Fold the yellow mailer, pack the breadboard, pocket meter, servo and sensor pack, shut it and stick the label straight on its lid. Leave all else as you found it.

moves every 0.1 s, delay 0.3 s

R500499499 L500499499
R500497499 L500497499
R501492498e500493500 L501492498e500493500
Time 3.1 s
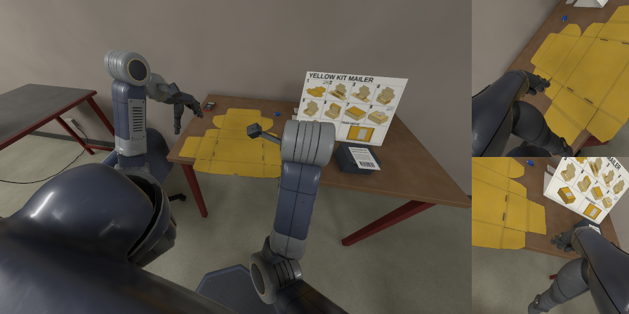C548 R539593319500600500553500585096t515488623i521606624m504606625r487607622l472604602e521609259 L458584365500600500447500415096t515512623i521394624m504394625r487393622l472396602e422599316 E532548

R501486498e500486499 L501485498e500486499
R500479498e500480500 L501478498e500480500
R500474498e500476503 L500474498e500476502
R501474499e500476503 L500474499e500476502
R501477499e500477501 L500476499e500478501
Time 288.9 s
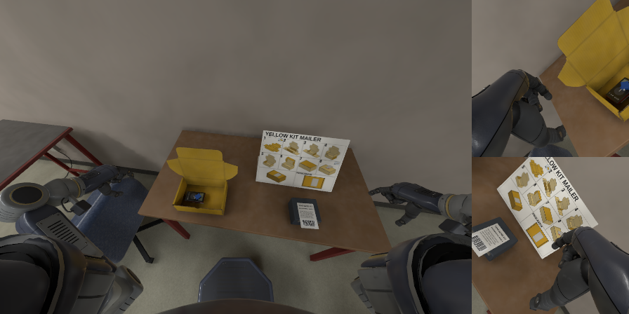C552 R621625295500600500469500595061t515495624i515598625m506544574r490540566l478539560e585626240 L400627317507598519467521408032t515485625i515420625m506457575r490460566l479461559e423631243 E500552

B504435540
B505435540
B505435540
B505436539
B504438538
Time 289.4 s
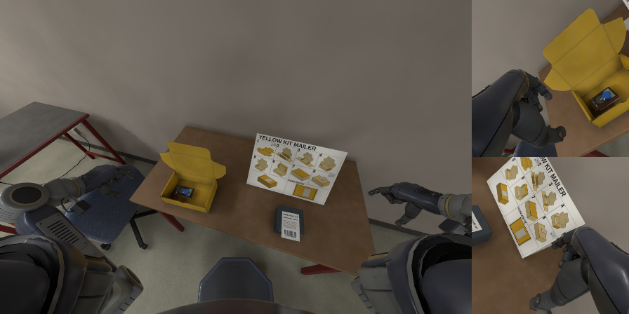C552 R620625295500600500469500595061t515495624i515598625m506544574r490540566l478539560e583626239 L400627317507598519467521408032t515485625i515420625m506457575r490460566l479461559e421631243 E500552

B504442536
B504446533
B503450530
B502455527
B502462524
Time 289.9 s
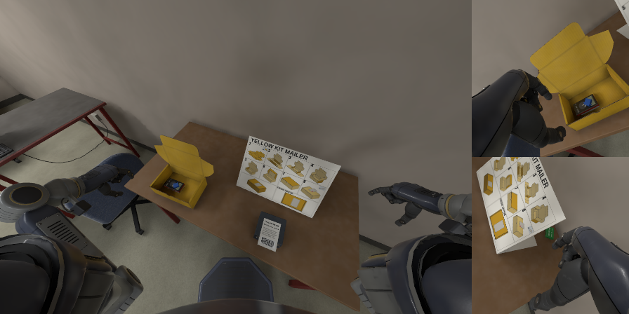C552 R620625295500600500469500595061t515495624i515598625m506544574r490540566l478539560e583626240 L400627317507598519467520408032t515485625i515420625m506457575r490460566l479461559e421631243 E500552

B502469520
B502476515
B501483510
B500491505
hold
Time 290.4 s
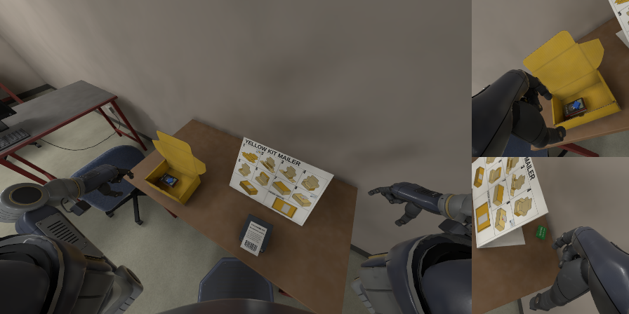C552 R620625295500600500469500595061t515495624i515598625m506544574r490540566l478539560e584626240 L399627316507598519467520408032t515485625i515420625m506457575r490460566l479461559e422631242 E500552

hold
hold
L500500499
hold
hold
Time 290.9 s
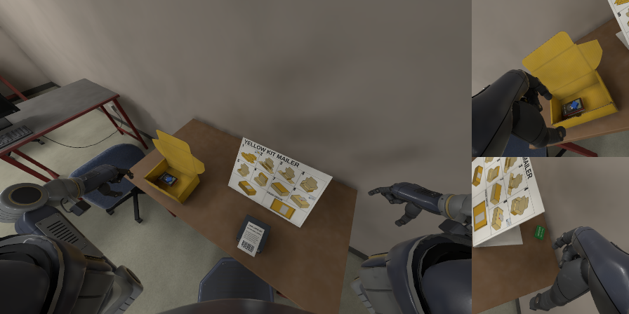C552 R620625295500600500469500595061t515495624i515598625m506544574r490540566l478539560e587626241 L400627316507598519467521408032t515485625i515420625m506457575r490460566l479461559e425631242 E500552

hold
hold
hold
R499501499 L499501499
R500506499e500506500 L500506499e500506500
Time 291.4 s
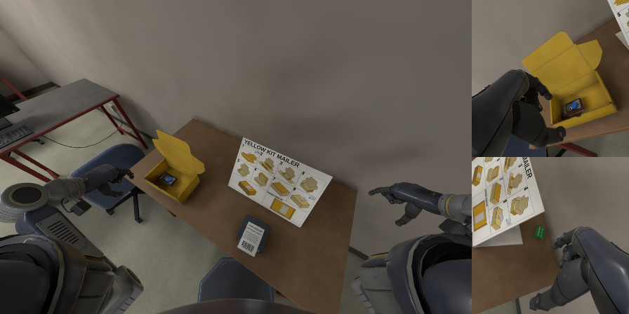C552 R620625295500600500469500595061t515495624i515598625m506544574r490540566l478539560e586626240 L400627316507598519467520408032t515485625i515420625m506457575r490460566l479461559e425631241 E500552

R500513499e501513500 L500513499e499514500
R500518499e501519500 L500519499e499520500
R500523499e499522500 L500523499e502522500
R500526499e496523500 L500526499e504522500
R499524499e497522500 L500523499e502521500
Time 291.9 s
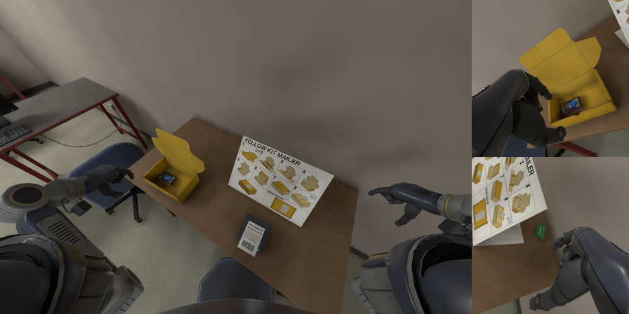C552 R620625295500600500469500595061t515495624i515598625m506544574r490540566l478539560e586625240 L400627316507598519467520408032t515485625i515420625m506457575r490460566l479461559e425630242 E500552

R499520499e500521500 L500520499e500520500
R500519498e501520500 L500519498e499520500
R500519498e501520500 L500520499e500520500
R500519499e500520500 L500520499e500520500
R500519499e501520500 L499519499e499520500
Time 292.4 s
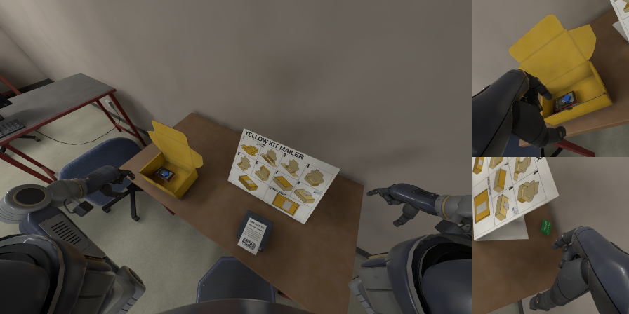C552 R620627295500600500469500595061t515495624i515598625m506544574r490540566l478539560e585625240 L400629316507598519467520408032t515485625i515420625m506457575r490460566l479461559e426630241 E500552

R500520499e500520500 L499519499e499520500
R500520499e500520500 L500520499e500520500
R500519499e500520500 L500520499e500520500
R500519499e501520500 L500519499e499520500
R499516499e503519501 L500516499e497520501
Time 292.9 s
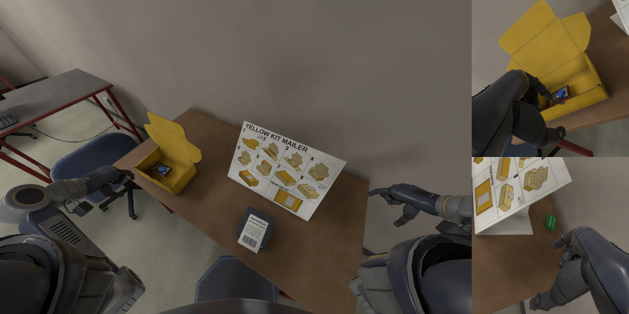C552 R620627295500600500469500595061t515495624i515598625m506544574r490540566l478539560e585625240 L400629316507598519467520408032t515485625i515420625m506457575r490460566l479461559e426630241 E500552

R499510499e504515501 L500510499e495516501
hold
R500500499
hold
hold
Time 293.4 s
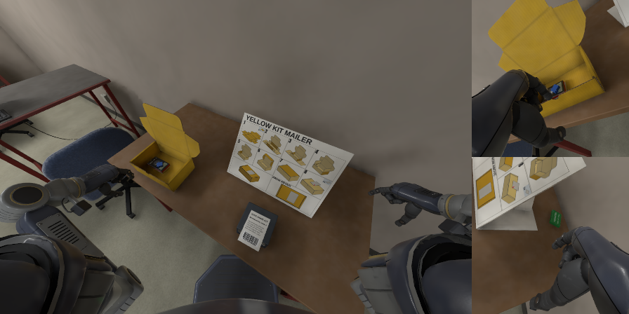C552 R620625295500600500469500595061t515495624i515598625m506544574r490540566l478539560e586625240 L400627316507598519467520408032t515485625i515420625m506457575r490460566l479461559e425630241 E500552

hold
R503504519500497499500
R506508539501493499500
R507510548501491499500
R508510548501492498500
R507510547501492498500
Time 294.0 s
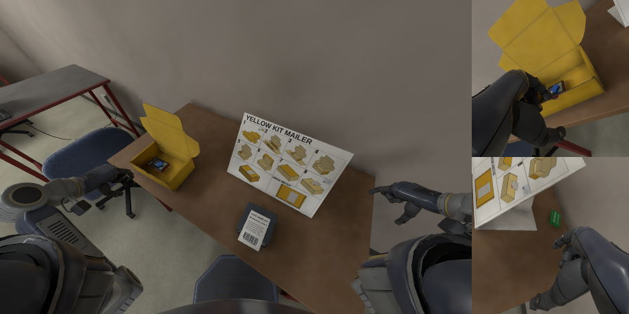C552 R621626298501600500468500595061t515495624i515598625m506544574r490540566l478539560e588625242 L400627317507598519467521408032t515485625i515420625m506457575r490460566l479461559e425631242 E500552

R505510546502492498500t500498500i500502500 L499500498
R500511546502492498500
R496513545502492498500t500497500i500503500
R490515544501495498500
R485517543
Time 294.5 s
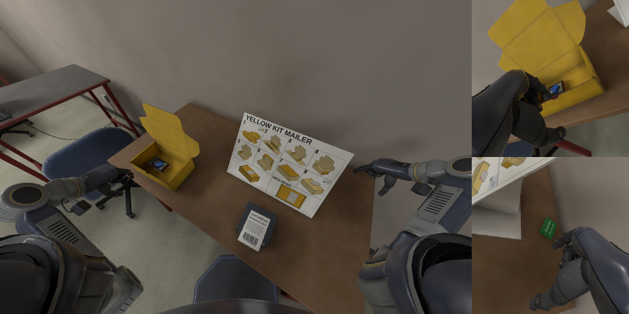C552 R625631324502600501453500588062t515494624i515599625m506544574r490540566l478539560e596618252 L400627316507598519467520408032t515485625i515420625m506457575r490460566l479461559e425631241 E500552

R479518540e496496517
R476519537
R474519536
R473520535
R473519530
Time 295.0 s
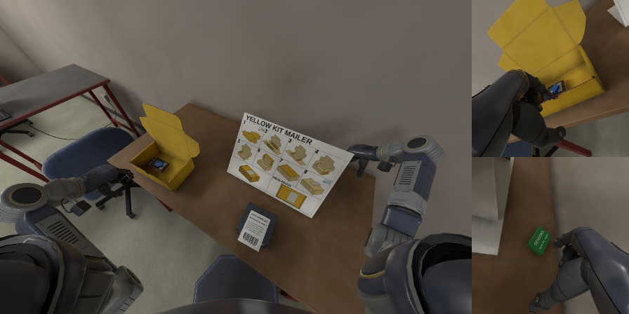C552 R619640347504600502447501585066t515492624i515602625m506544574r490540566l478539560e597614264 L400627316507598519467520408032t515485625i515420625m506457575r490460566l479461559e425631241 E500552

R475517523
R484510512
hold
R500500499
hold
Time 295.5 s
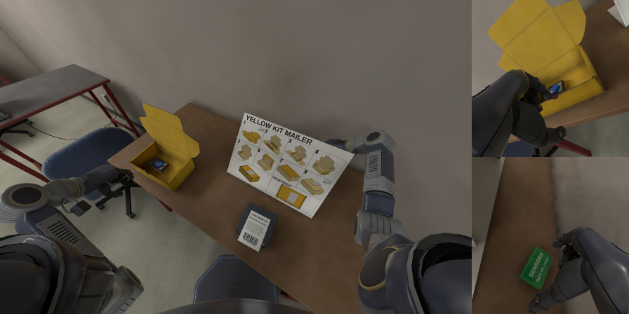C552 R605651365504600502447501585066t515492624i515602625m506544574r490540566l478539560e593613273 L400627316507598519467520408032t515485625i515420625m506457575r490460566l479461559e425631241 E500552

R500502500
R501513504501501500500
R502524508
R501526506500501500500
R501519502
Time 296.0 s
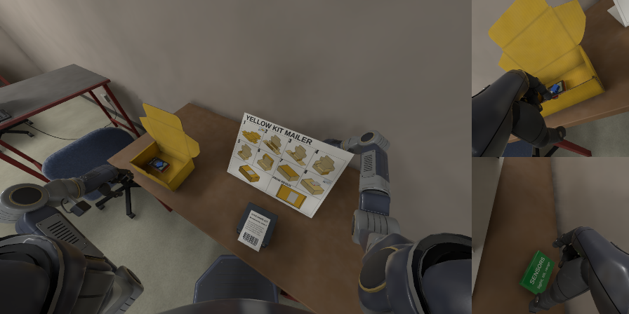C552 R604652366504600502447500585066t515492624i515602625m506544574r490540566l478539560e592613274 L400627316507598519467520408032t515485625i515420625m506457575r490460566l479461559e425631241 E500552

R500510499
hold
hold
Rt500505500i500495500
Ri500494500
